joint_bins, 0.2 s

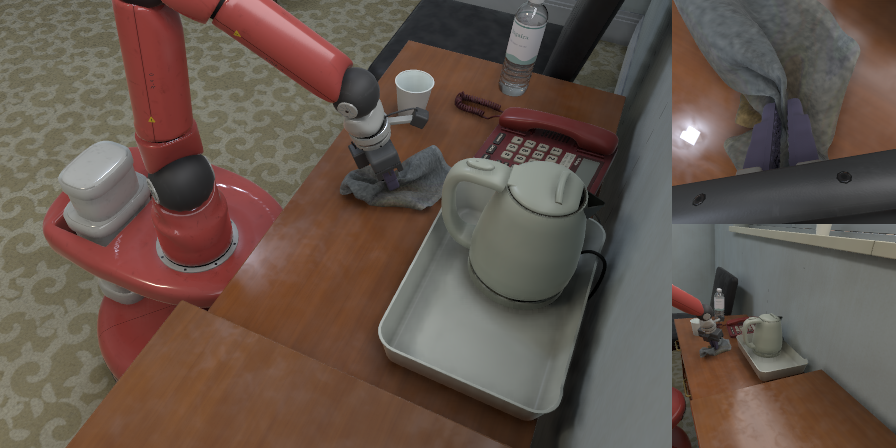R joints 30 -7 50 130 22 38 142, 403 172 27, 24 23 -94, 68 -73 0, 9. Torso joints 151. Camera 654 -572 797, -29 59 -75, 90 44 0

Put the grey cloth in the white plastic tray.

134 114 111 119 133 151 121 10 128
